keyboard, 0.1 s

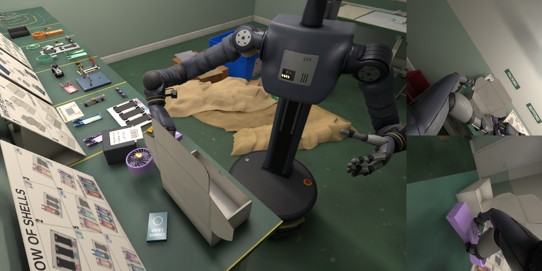R -161 584 613, -37 84 -41, 74 0 -67, 39, tips 16 22 124, 23 76 125, 6 76 125, -10 42 56, -22 42 51. L 385 466 479, -98 -9 16, 17 -4 99, 96, tips 15 12 123, 21 -106 124, 4 -106 125, -13 -107 122, -28 -104 102. Base. Camera 670, -1 66 75, 100 2 0

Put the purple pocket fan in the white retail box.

R> x15
